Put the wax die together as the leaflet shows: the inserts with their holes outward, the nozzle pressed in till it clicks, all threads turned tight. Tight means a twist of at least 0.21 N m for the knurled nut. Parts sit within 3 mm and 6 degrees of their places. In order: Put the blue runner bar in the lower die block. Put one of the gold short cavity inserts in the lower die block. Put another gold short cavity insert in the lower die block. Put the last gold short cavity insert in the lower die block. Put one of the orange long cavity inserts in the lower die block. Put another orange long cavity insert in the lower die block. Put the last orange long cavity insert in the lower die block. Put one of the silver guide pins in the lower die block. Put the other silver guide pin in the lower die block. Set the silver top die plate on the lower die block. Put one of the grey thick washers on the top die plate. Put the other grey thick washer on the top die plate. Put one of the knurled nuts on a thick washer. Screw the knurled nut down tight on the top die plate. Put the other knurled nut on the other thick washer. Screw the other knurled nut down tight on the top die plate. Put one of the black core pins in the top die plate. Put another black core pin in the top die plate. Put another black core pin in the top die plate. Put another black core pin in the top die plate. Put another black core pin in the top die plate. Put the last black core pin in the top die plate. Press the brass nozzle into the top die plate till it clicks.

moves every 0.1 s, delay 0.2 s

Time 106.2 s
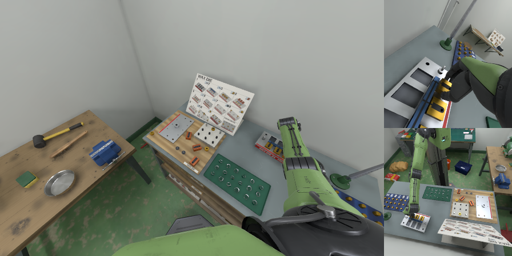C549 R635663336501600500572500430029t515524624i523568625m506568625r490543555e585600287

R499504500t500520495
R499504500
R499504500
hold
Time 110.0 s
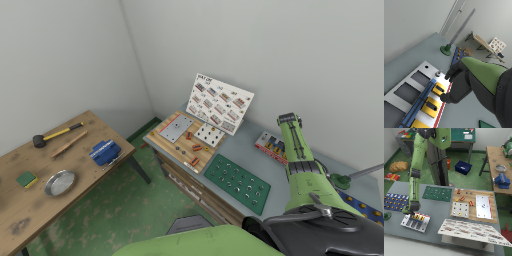C549 R632654337503600497580496441039t515520624i523574625m507574625r490540566e587602282

R476495503497481501500
R475497503497481502500
R473499503497481502500
R472500503498481503500
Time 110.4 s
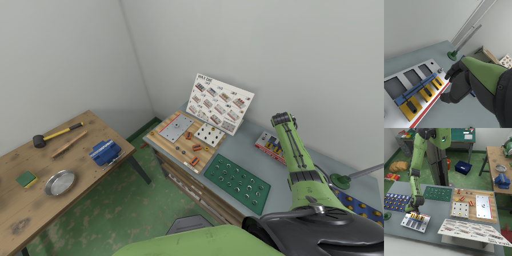C549 R623651338503600494593495465039t515520624i523574625m507574625r490540566e588606275

R472502503498481503500
R472502503498481503500
R472502503499481503500
R472502504499482503500
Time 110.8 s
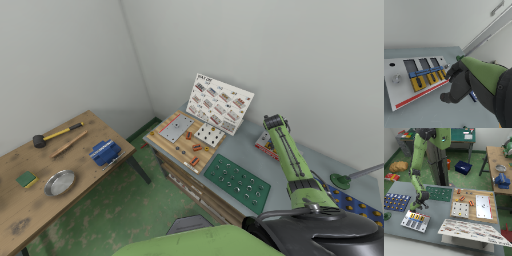C549 R612651339502600491600497492039t515520624i523574625m507574625r490540566e586610270

R472502503499482503500
R473501503499481502500
R473501503499481502500
R474501503499481502500
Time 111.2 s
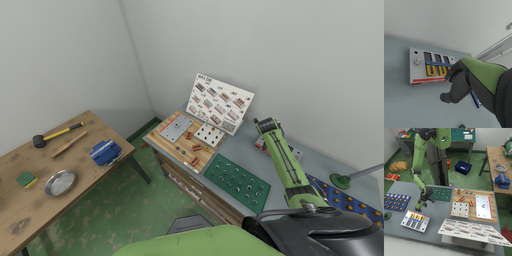C549 R601651340501600490598501518039t515520624i523574625m507574625r490540566e584614266

R475501503499481501500
R475500502499481501500
R476500502500481500500
R476500502500481500500
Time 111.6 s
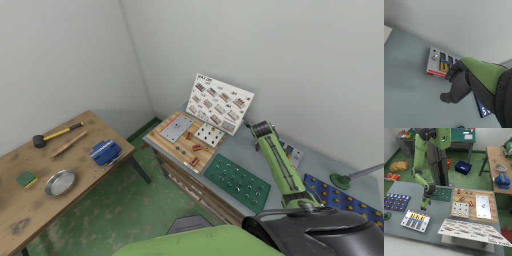C549 R591651341502599489590503544039t515520624i523574625m507574625r490540566e581617263

R476500501499481500500
R476500501499481499500
R476500501499481499500
R476500501500481499500
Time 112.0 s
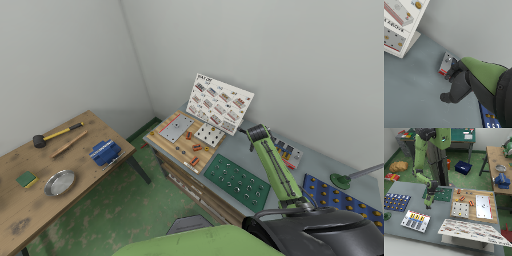C549 R581651342505599489575504566039t515520624i523574625m507574625r490540566e579619260

R476500500500481499500
R476501500500481498500
R476501500500481498500
R475501500501481498500
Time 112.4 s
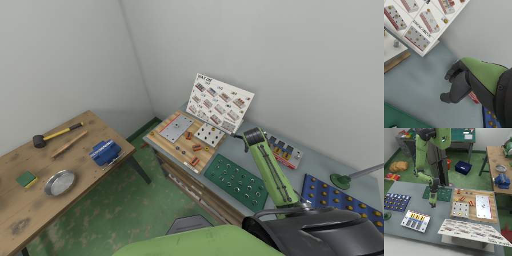C549 R572651342510599491554503584039t515520624i523574625m507574625r490540566e575622257

R475501500501482498500
R476500500501483498500
R480500500501485497500
R483500500501487498500
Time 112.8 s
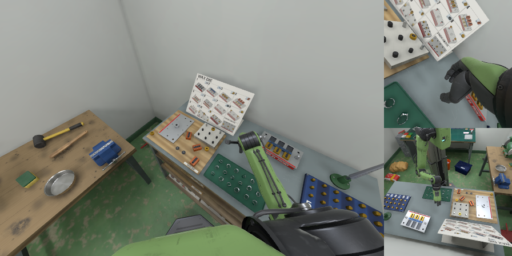C549 R563651342515599495530500595039t515520624i523574625m507574625r490540566e570625254

R488500500501491498500
R491500500501494499500
hold
R498500500
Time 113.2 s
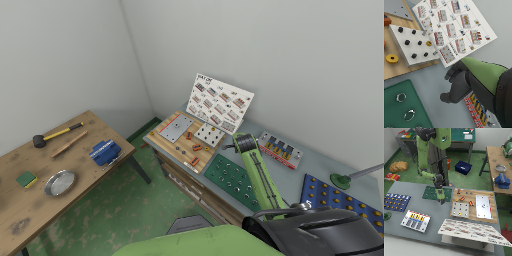C549 R557651343519598499514498599039t515520624i523574625m507574625r490540566e567627252

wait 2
B500500502
B500500510
B500500526
R499500500 B500500545
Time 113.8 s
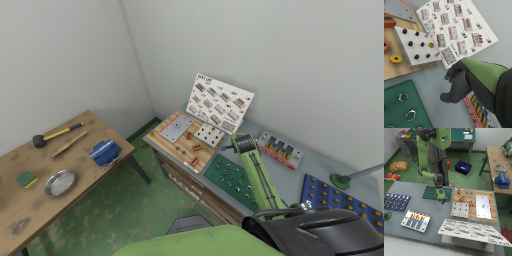C549 R556651343519598499513498599039t515520624i523574625m507574625r490540566e566627252

R498500501 B500500560
R498500501500499500500 B500500568
B500500571
B500500569
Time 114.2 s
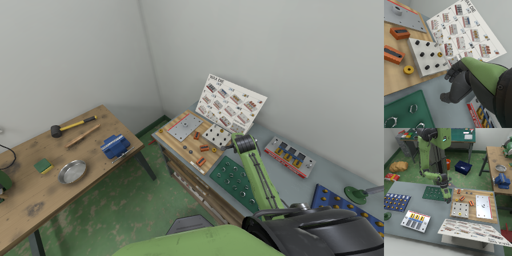C549 R556651343519598500513498599039t515520624i523574625m507574625r490540566e565627254

B500500562
B500500550
B500500534
B500500515
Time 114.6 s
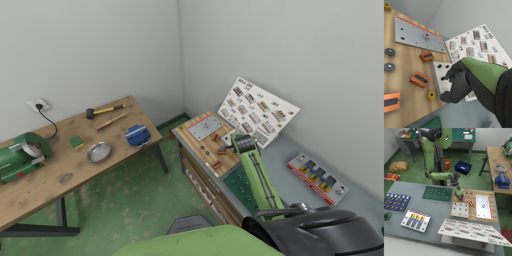C549 R556651343519598500512498599039t515520624i523574625m507574625r490540566e565627253

R501500499500501500500
hold
hold
hold
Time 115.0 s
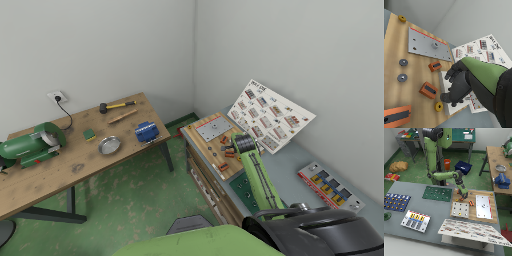C549 R556651343519598499513498599039t515520624i523574625m507574625r490540566e566627252

hold
R496508500500499501500t500498500i500502500m500502500
R493517500499499502500
R492524501499498503500
